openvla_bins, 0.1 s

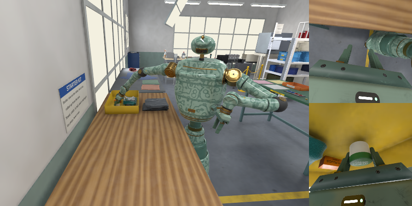R -415 9 1823, -49 75 45, -33 31 -89, 55. L 385 164 1042, -29 88 36, 5 -36 93, 50. Base. Camera 1518, 2 -93 -36

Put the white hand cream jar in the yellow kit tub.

128 129 128 128 128 128 104 128 128 128 128 128 128 115 128 128 128
